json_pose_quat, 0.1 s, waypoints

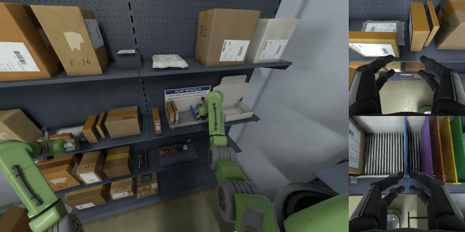R 737 -366 1126, 50 0 -87, 0 -100 0, 9, tips 18 -13 147, 18 12 146, -18 13 146, -18 -13 146. L 631 423 1159, 71 -2 -70, -2 -100 0, 55, tips 18 35 147, 18 -35 147, -18 -35 147, -18 35 147. Base. Head -14 37. Camera 120 -20 1649, 77 -19 -61, -24 -97 0
{"right": {"position": [0.737, -0.366, 1.126], "rotation": [0.001, -0.966, 0.000, -0.258], "gripper": 0.009, "thumb": [0.018, -0.013, 0.147], "index": [0.018, 0.012, 0.146], "middle": [-0.018, 0.013, 0.146], "ring": [-0.018, -0.013, 0.146]}, "left": {"position": [0.631, 0.423, 1.159], "rotation": [0.005, 0.923, -0.008, 0.385], "gripper": 0.055, "thumb": [0.018, 0.035, 0.147], "index": [0.018, -0.035, 0.147], "middle": [-0.018, -0.035, 0.147], "ring": [-0.018, 0.035, 0.147]}, "base": [0.000, 0.000, 0.000], "head": [-0.238, 0.647]}

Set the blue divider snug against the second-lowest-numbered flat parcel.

{"right": {"position": [0.738, -0.365, 1.124], "rotation": [-0.001, -0.965, 0.000, -0.263], "gripper": 0.010, "index": [0.018, 0.013, 0.147], "middle": [-0.018, 0.013, 0.147], "ring": [-0.018, -0.013, 0.147]}, "left": {"position": [0.631, 0.424, 1.159], "index": [0.018, -0.036, 0.147], "middle": [-0.018, -0.036, 0.147], "ring": [-0.018, 0.036, 0.147]}}
